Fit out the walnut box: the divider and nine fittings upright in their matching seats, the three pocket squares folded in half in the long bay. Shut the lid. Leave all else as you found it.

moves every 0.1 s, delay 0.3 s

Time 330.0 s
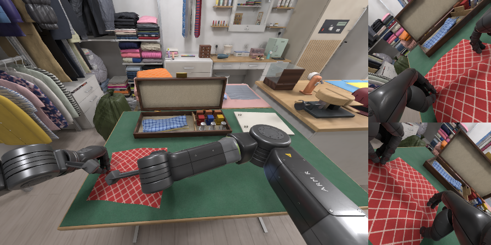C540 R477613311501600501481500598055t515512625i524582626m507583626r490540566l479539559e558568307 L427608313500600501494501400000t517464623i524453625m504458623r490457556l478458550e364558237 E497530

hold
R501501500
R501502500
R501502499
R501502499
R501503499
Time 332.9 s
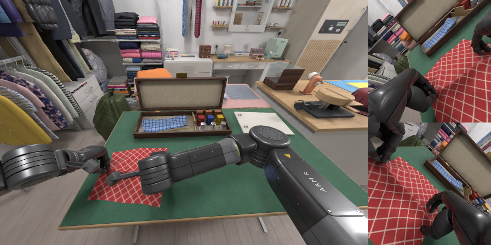C540 R477614311501600501481500598040t515516625i524576626m506566626r490540566l479539559e558569307 L427608313500600501494501400000t517464623i524453625m504458623r490457556l478458550e364558238 E497530

Rt501508499m500494499
Rt501503499m500495500
R501501500m500496500
Rm500496500
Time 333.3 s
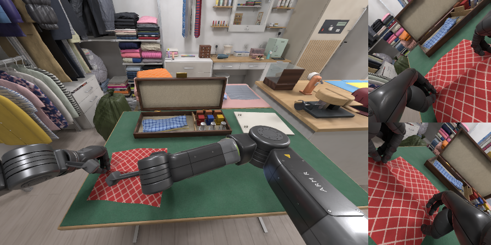C540 R477614311501600500481500598034t514518625i524575625m506559625r490540566l479539559e558569307 L427608313500600501494501400000t517464623i524453625m504458623r490457556l478458550e364558238 E497530

R501501500t501502500m500495500
Rm500495500
Rm500495500
R502502499m500494500
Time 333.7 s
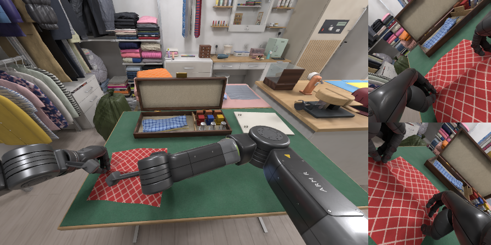C540 R477614311501600500481500598032t514518624i524575625m506554625r490540566l479539559e558569307 L427608313500600501494501400000t517464623i524453625m504458623r490457556l478458550e364558238 E497530

Rt501507499i499498500m500498499
Rt501515498i499494500m499495497r500500497l500500498
Rt501521495i499490498m498491494l501500497
R501501499t501521495i499490498m499491495r500500497
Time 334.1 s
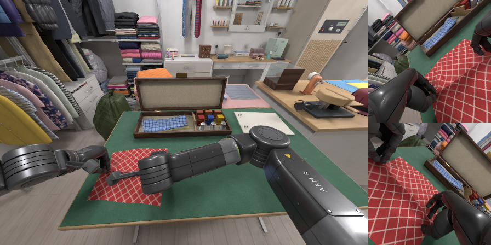C540 R477614311501600501481499598029t515519624i524575625m507550626r490540566l479539559e558569307 L427608313500600501494501400000t517464623i524453625m504458623r490457556l478458550e364558237 E497530

Rt501513496i499490498m500493497r500500497l501501497
Ri500494499r500500497
R501500498t500511497i500495500m498492497r500500497l500500498
Rt500512497i500496500r500500497l500500498
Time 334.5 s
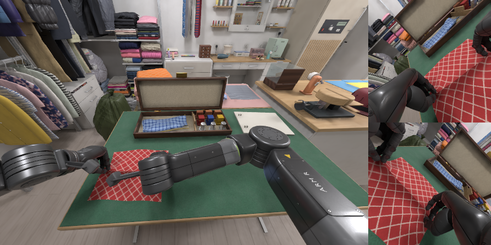C540 R477614311501600501481500598006t516535622i523566624m506545623r490540563l479539557e558569306 L427608313500600501494501400000t517464623i524453625m504458623r490457556l478458550e364558237 E497530

Rt500513496i500496499l500500498
Rt500513496i500497499r500501497l500501498
Rl500501498
hold
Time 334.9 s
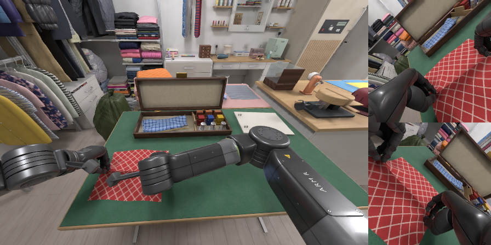C540 R477614311501600501481500598001t518537622i523560623m505545624r490540559l479540554e558569307 L427608313500600501494501400000t517464623i524453625m504458623r490457556l478458550e364558237 E497530

R501499500i500498500r499501499l500501499
R501496500500500501500t499511496 L501498499500501500500
R501493501t499511496r500501499 L501496499
R501488501500499501500i499498500r500502499 L500494499500502500500
R502485502 L501493498500502501500
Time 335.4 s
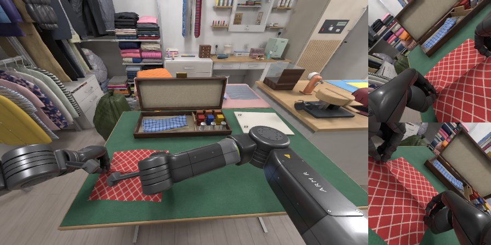C540 R477614311501600500481500598000t518540622i523558623m505545624r490541557l478541551e558569307 L427608313500600501494501400000t517464623i524453625m504458623r490457556l478458550e364558237 E497530

R502482502 L501492498500503501500
R501479503500499501500 L501490498500503500500
R501476502 L501483499
R501474502e500481502 L501476499
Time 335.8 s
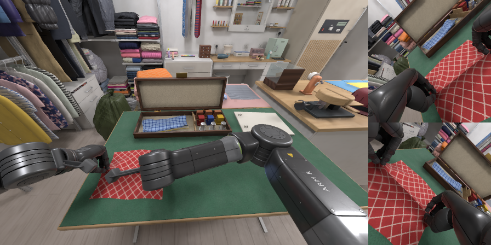C540 R477610311500600500480500598000t519544620i522558623m505542623r490543556l478542551e559567307 L427606313500600501491501400000t517464623i524453625m504458623r490457556l478458550e364558237 E497530

R502471502e500468502 L502472499
R502470503e501468501 L501471500
R502469504e501469499 L502470501
R502470505e503469498 L503470502
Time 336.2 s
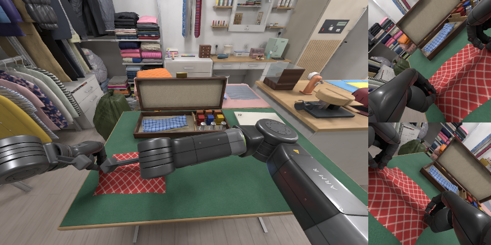C540 R477601313500600500479500598000t519544620i522558624m505542623r490543556l478542551e559562307 L427600312500600501489501401000t517464623i524453625m504458623r490457556l478458550e364557236 E497530

R504470508e504472497 L504471506
R505473510 L505474509
R506475511 L506475510
R506479509 L505478508
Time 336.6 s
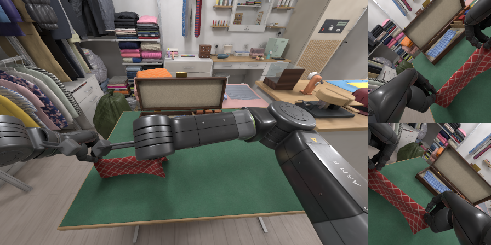C540 R477589315500600500479500598000t519544620i522558624m505542623r490543556l478542551e560548307 L427588313500600501489501401000t517464623i524453625m504458623r490457556l478458550e364554239 E497530

R505480508 L504480507
R503483506 L504483506
R503485505i500497499 L503486505
R503489503 L503489503
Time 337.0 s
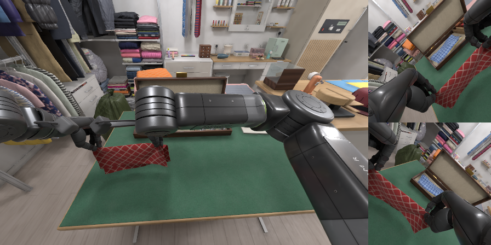C540 R479579319500600500479500598000t519544620i522558624m505542623r490543556l478542551e563542306 L429578317500600501489501401000t517464623i524453625m504458623r490457556l478458550e366552246 E497530

L502493501
R502497500
hold
hold
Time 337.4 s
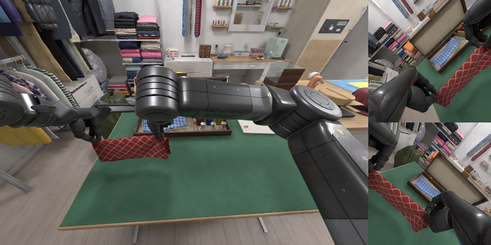C540 R480573321500600500479500598000t519544620i523558624m505542623r490543556l478542551e563540305 L430572319500600501489501401000t517464623i524453625m504458623r490457556l478458550e368550250 E497530

hold
hold
hold
hold
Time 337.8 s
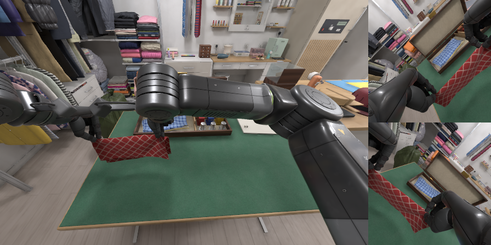C540 R480572322500600500479500598000t519544620i523558624m505542623r490543556l478542551e564539305 L430572319500600501489501401000t517464623i524453625m504458623r490457556l478458550e368550250 E497530

hold
hold
hold
hold
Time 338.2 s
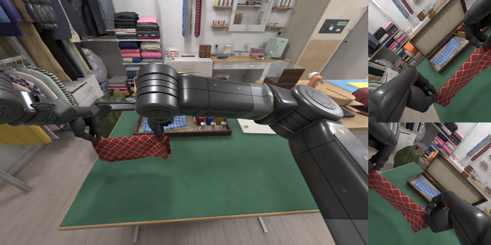C540 R480572322500600500479500598000t519544620i523558624m505542623r490543556l478542551e564539305 L430572319500600501489501401000t517464623i524453625m504458623r490457556l478458550e368550250 E497530

hold
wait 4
R502499503 L503498502
R504499506 L505498506
R506499509 L506499510e504496509
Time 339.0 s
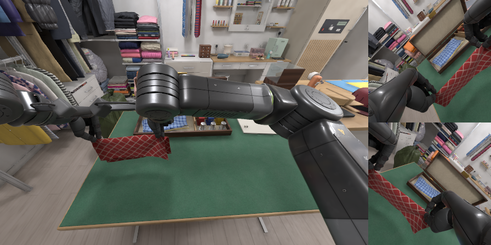C540 R480572322500600500479500598000t519544620i523558624m505542623r490543556l478542551e564539305 L430572319500600501489501401000t517464623i524453625m504458623r490457556l478458550e368550250 E497530

R507498512 L507499512
R508498514 L508497514
R509498516 L509497516
R511498519 L510497519
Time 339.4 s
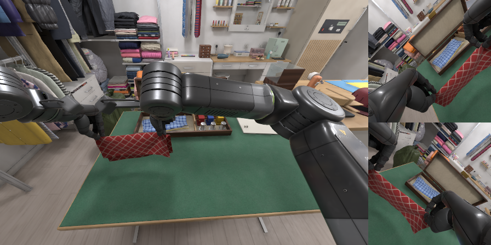C540 R482572325500600500479500598000t519544620i523558624m505542623r490543556l478542551e565540305 L432572323500600501489501401000t517464623i524453625m504458623r490457556l478458550e369550253 E497530

R512497522 L511497522
R512497524 L513497524
R513497527e507500499 L514497526
R515498529e507500499 L515497529
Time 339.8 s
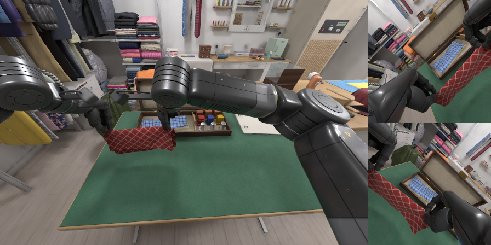C540 R485572333500600500479500598000t519544620i523558624m505542623r490543556l478542551e568541305 L435571330500600500489500401000t517464623i524453625m504458623r490457556l478458550e372549259 E497530

R516498530e507501499 L515497531
R516498531 L515498532
R515499531 L515499531
R514499530 L514499529e521495521
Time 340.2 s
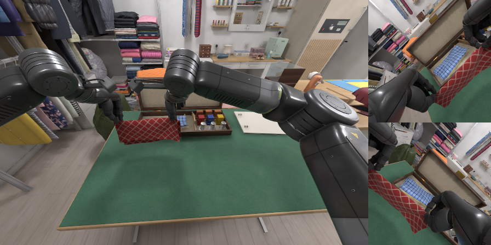C540 R491571344500600500479500598000t519544620i523558624m505542623r490543556l478542551e572541304 L441570342500600500489500401000t517464623i524453625m504458623r490457556l478458550e378548269 E497530

R513500528 L513499527
R512501525 L512500524
R510504521 L510504521
R507506517 L507507517
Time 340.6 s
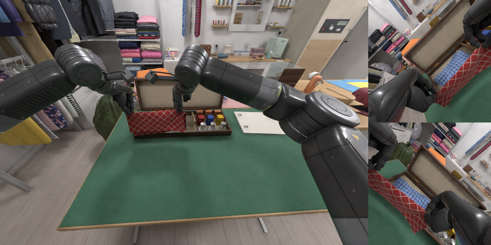C540 R496571357500600500479500598000t519544620i523558624m505542623r490543556l478542551e573543304 L446571355500600500489500401000t517464623i524453625m504458623r490457556l478458550e387547279 E497530

R504510512 L504510512
R502512508 L502511508
R501512505 L501511506
R501509504 L501510505
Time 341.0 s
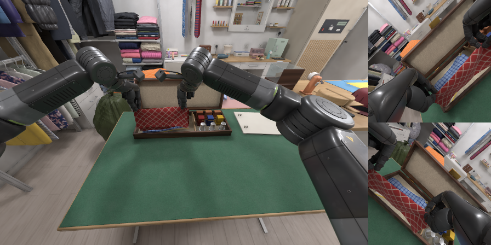C540 R500574366500600500479500598000t519544620i523558624m505542623r490543556l478542551e573545304 L450574364500600500489500401000t517464623i524453625m504458623r490457556l478458550e393547285 E497530

R501508503 L501508503
R501506502 L501505502
R501506502 L501505502
R501506503 L501506503
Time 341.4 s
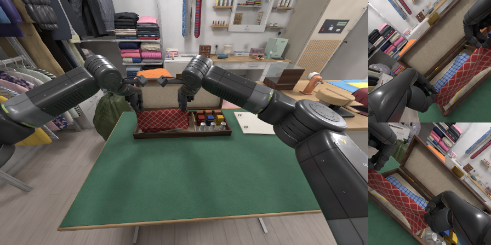C540 R500579369500600500479500598000t519544620i523558624m505542623r490543556l478542551e572548305 L450579367500600501489501401000t517464623i524453625m504458623r490457556l478458550e395549286 E497530

R501507504 L500507504
R500508506 L500509505
R500509507 L500509506
R500510508 L500509507
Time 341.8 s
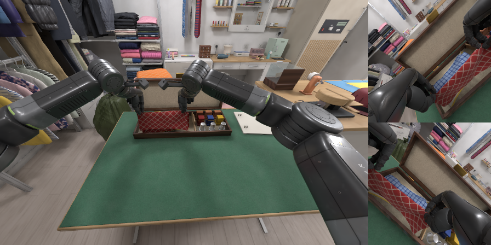C540 R500582371500600500479500598000t519544620i523558624m505542623r490543556l478542551e572550305 L450581369500600501489501401000t517464623i524453625m504458623r490457556l478458550e395551286 E497530

R501510508 L500510508
R500509509 L501510508
R500509509 L501509509
R500509510 L500508509
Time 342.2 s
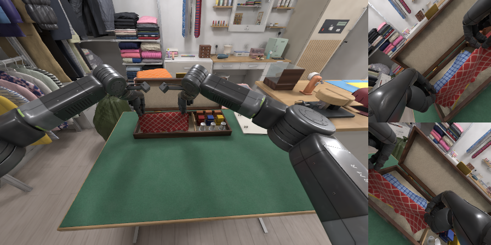C540 R500587374500600500479500598000t519544620i523558624m505542623r490543556l478542551e571552306 L450586372500600501489501401000t517464623i524453625m504458623r490457556l478458550e397553287 E497530

R501509510e493502502 L500509509
R500509510 L500509510e508501506
R500508509 L500509510
R500508509 L500507510
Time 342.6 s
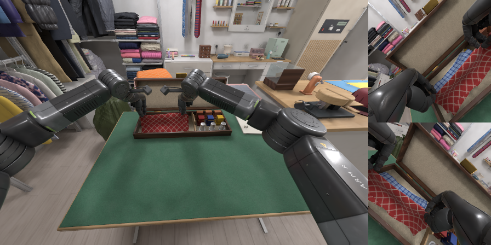C540 R500591379500600500479500598000t519544620i523558624m505542623r490543556l478542551e568554306 L450590376500600501489501401000t517464623i524453625m504458623r490457556l478458550e399555289 E497530

R501509510 L500509508
R500509510 L500508509
R500509510 L500508510
R500509510 L500509510
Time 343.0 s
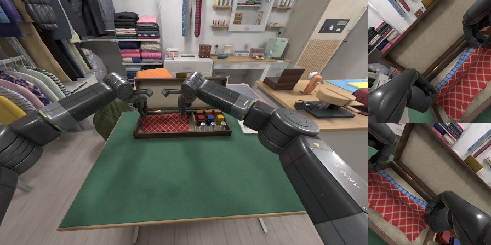C540 R500595383500600500479500598000t519544620i523558624m505542623r490543556l478542551e565555306 L450594380500600500489500401000t517464623i524453625m504458623r490457556l478458550e402556291 E497530

R500509510 L500509509
R500509509 L500509509
R500508509 L501508509
R501508509 L500508509
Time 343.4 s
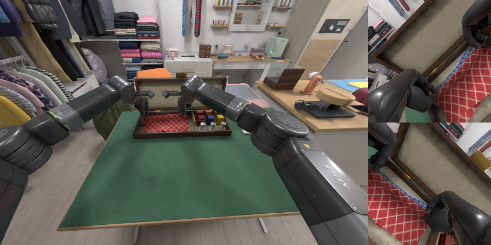C540 R499599388500600500479500598000t519544620i523558624m505542623r490543556l478542551e561557307 L449599385500600501489501401000t517464623i524453625m504458623r490457556l478458550e405558292 E497530

R501508508 L500507508
R500507507 L500506507
R500505506 L500505506
R500503504 L501504504
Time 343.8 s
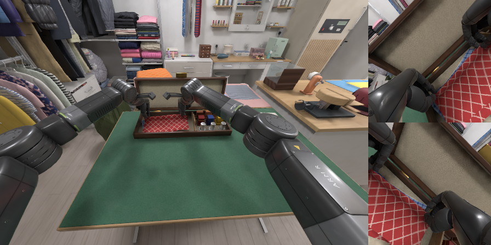C540 R499603392500600500479500598000t519544620i523558624m505542623r490543556l478542551e556559307 L449603389500600500489501401000t517464623i524453625m504458623r490457556l478458550e409560294 E497530

R501502502 L501502503
R501501501
L501499500
hold
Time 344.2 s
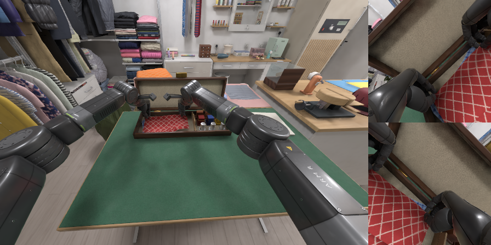C540 R499606395500600500479500598000t519544620i523558624m505542623r490543556l478542551e552560307 L449605392500600501489501401000t517464623i524453625m504458623r490457556l478458550e412561296 E497530

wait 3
R501498498t498506498i500498499m500497498r500500501 Lt500488496i497506497m501503498r500500501l500500501
Rt497500501i500499500m501505500r500499502l501499503 L500498498t499493498i499499499m502496500r500501504
R501498498t496494503i501500501m501513502r500499505l501498507 Lt499498501i501490502m501488502r500502508l501502505
R501498498t496492504i501500502m501515503r500498505l500498505 Lt499501502i501491501m501485503r500501506l501503508
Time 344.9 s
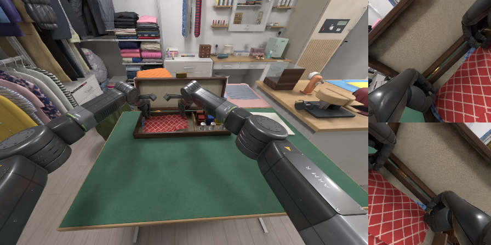C540 R499607395500600500479500598000t519544620i523558623m505542623r490543556l478542551e551560307 L449606392500600501489501401000t517464623i524453625m504458623r490457556l478458550e413561296 E497530

Rt495490504m501514503 Li500492500m502487502
Rr500500502l500500502 Lt499502501i500497499m501493501r500500502
Rt499495500i500503500m500505500r500500502 Lt499504500i500496500m501495500r500500502
R501498498r500500502 L501499498i500497500
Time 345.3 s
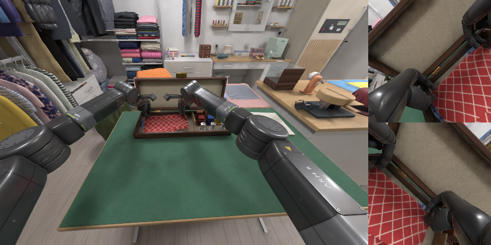C540 R499606395500600500479500598004t516538624i524558625m506555625r490541561l478540557e551560307 L449605392500600501489501401004t516463624i524444626m505445625r490459563l479461557e412561296 E497530

Rm500501500r500500502l500500501 Lr500500501
Rr500500502 L501498498t500501500r500501501
Rt500497500i500504500m500503500 L501498498t500504500i500496500m500497500
R501498498r500499501l501499501
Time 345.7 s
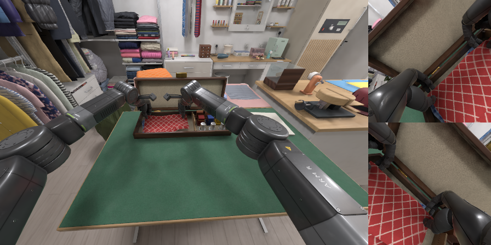C540 R499606395500600500479500598014t515532624i524561625m506561625r490541564l478540558e551560307 L449606392500600501489501401013t515467624i524439625m506439625r490459565l479461559e412561296 E497530

R501498497r500499501
hold
hold
hold
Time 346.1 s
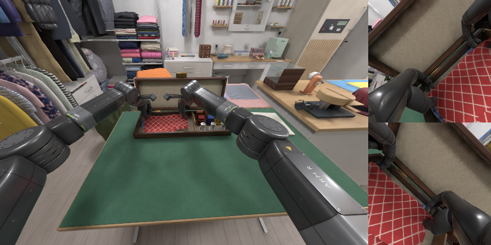C540 R499606395500600500479500598020t514530624i524564625m506564625r490541565l479539560e551560307 L449605392500600501489501401020t515471624i524436625m506436625r490460566l479461559e412561296 E497530

hold
hold
R500497498t501499500m500501500 L501497498m500499500
R501494498 L501494498
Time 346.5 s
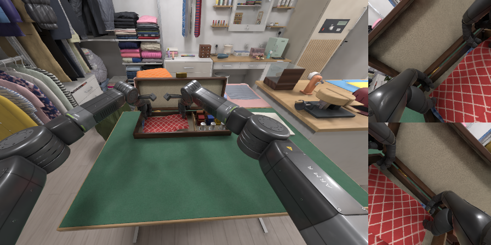C540 R499606395500600500479500598021t514529624i524565625m506564625r490540566l479539560e552560307 L449605392500600501489501401021t515471624i524435625m506436625r490460566l479461559e412561296 E497530

R501489498i500501500m500501500 L501489498t500501500i500499500m500499500
R502486498t500499500 L501486498
R502483497t500498500i500502500m500502500 L500483497t500502500i500498500m500498500
R502480496 L500481496
R502478493t500497500i500503500m500503500 L499478492t501503500i500497500m500497500
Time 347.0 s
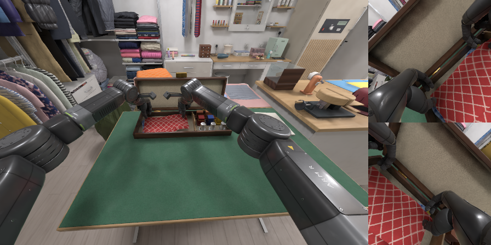C540 R499603394500600500479500598022t515529624i524565625m506565625r490540566l479539560e552559307 L449603391500600501489501401022t514472624i524435625m506435625r490460566l479461559e412560296 E497530

R503476488 L498478487e490488496
R504475485t500496500i500503500m500503500 L496477484t500504500i500497500m500497500
R504475484e513487500 L496477482
R504476486t500497500i500503500m500503500e510486500 L497478483t500503500i500497500m500497500
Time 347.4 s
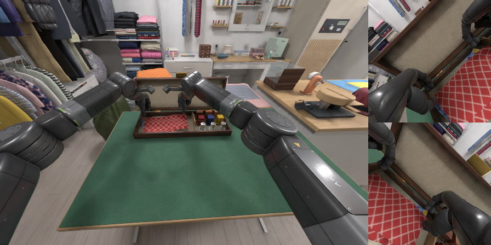C540 R500595393500600500479500598027t515526624i524568625m506568626r490540566l479539560e554556307 L449595389500600501489501401027t515474624i524432625m506432625r490460566l479461559e410557295 E497530

R504477486t500498500 L497480484
R502480487t500497500i500503500m500503500 L497483486t500503500i500497500m500497500
R502482489t500498500 L497483488t500502500
R502485491t500498500i500502500m500502500 L498486489t500502500i500498500m500498500
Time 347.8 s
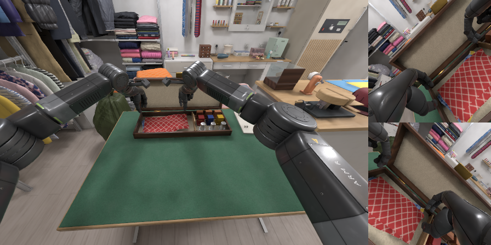C540 R501585387500600501479499598034t515522624i524571625m506571626r490540566l479539560e561550307 L447586383500600501489501401034t515478624i524429625m507429625r490460566l479461559e404552292 E497530

R502488493 L499489491
R502492495 L499493494
L500495497
R501498498
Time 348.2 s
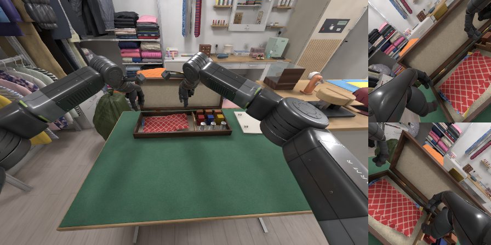C540 R501579383500600500479500598039t515520624i524574625m506574626r490540566l479539560e564547306 L446580378500600501489501401038t515480624i524426625m507426625r490460566l479461559e400550289 E497530

hold
L501499499
R501499499t500501500i500499500m500499500 L501499498t500501500i500499500m500499500
R501503500502501500500t501505499i500497499m500497499r500500499l500501499 L500499494
R502507502504501500500t500503500i500497500m500497500r500500501l500501500 L498498489t500502500i500498500m500498500
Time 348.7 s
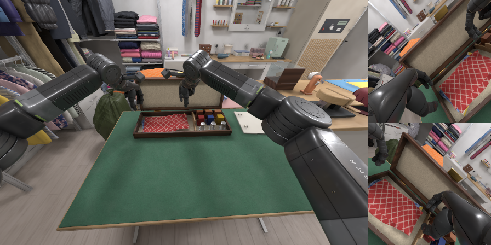C540 R502577382500600500479500598039t515520624i524574625m506574626r490540566l479539560e565546306 L445579377500600501489501401039t515480624i524426625m507426625r490460566l479461559e399549289 E497530

R503511503505502501500t500502500i500499500m500499500r500500501 L496497484501499500500
R503513503506502501500t500507499i499497500m500497499r500500498l500500499 L495497479502499500500t500503500i500498500m500498500
R503515504507502501500t500503500i500496500m500495500r500500499l500499500 L494498474502499500500i500498500m500498500
R503515504507502500500t500503500i500495500 L493497471502500500500t500503500i500498500m500498500
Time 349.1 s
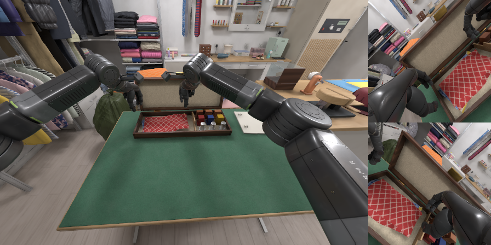C540 R502579383500600504480496598034t515523624i524572625m506571625r490540566l479539559e566547306 L445579374500600501489501401042t515481624i524424625m507424625r490460566l479461559e397550288 E497530

R503516504507502500500t500501501i500496500m500496501r500500501l500500501 L492497468503500500500t500504500i500497500m500497500e477499478
R503515504507502501500t500502500i500495500m500495500 L491497465503499500500t501502500
R503515504506501501500t500503500i500495500m500495500 L491496464503499500500t501504500i500496500m500496500
R503515505504501500500t500504500i500496500m500494500 L492497465503499500500t500502500i500498500m500498500
